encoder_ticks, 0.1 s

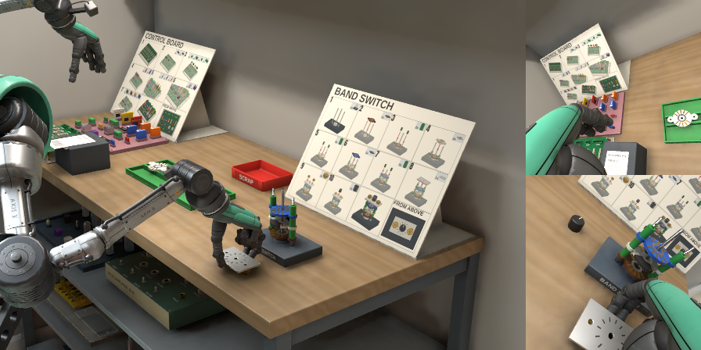R joints -39 25 72 125 59 -74 0, 228 -588 863, 0 0 -100, 87 -50 0, 49, tips 15 16 124, 24 80 125, 6 80 125, -10 43 56, -22 42 51. L joints 121 13 -81 90 -105 95 -105, 506 -67 1127, 0 0 -100, -100 0 0, 96, tips 15 12 123, 21 -106 124, 4 -106 125, -13 -107 122, -28 -104 102. Torso joints 211. Base. Camera -989 -1151 1525, 87 36 -34, 39 -92 1
1602,2334,2863,3465,2724,1202,2045,49,15,16,124,24,80,125,6,80,125,-10,43,56,-22,42,51,3424,2194,1127,3071,851,3133,855,96,15,12,123,21,-106,124,4,-106,125,-13,-107,122,-28,-104,102,211,0,0,2048

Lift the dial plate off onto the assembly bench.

1603,2334,2861,3464,2723,1204,2044,34,16,30,122,23,72,124,7,73,124,-10,43,56,-21,41,51,3424,2194,1128,3071,851,3133,855,96,15,12,123,21,-106,124,4,-106,125,-13,-107,122,-28,-104,102,211,0,0,2048
